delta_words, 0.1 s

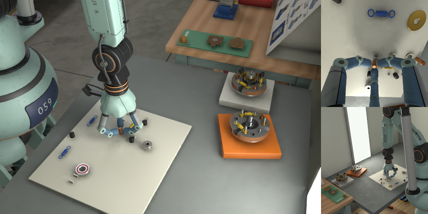R -111 698 676, -1 100 0, 79 0 61, 16, tips 0 -16 132, 14 8 132, -13 8 133. Base. Camera 717, 0 67 74, 100 0 0

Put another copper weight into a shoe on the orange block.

R right 0 close 5t500505500i496498500m504498500 B500500500
